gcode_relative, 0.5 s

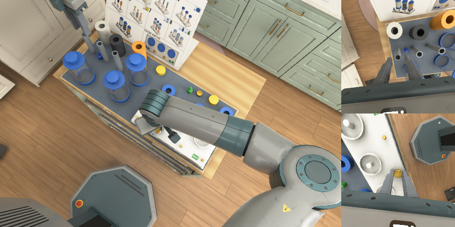R 481 -37 63, 0 0 -100, -88 47 0, 25. L 626 407 161, 0 0 -100, 0 -100 0, 40. Base. Camera 350 -139 785, 28 13 -95, 55 -83 5

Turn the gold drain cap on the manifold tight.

T1 G91 G1 X0.0 Y0.0 Z0.0 A-0.2 B0.0 C-55.7 S0.0
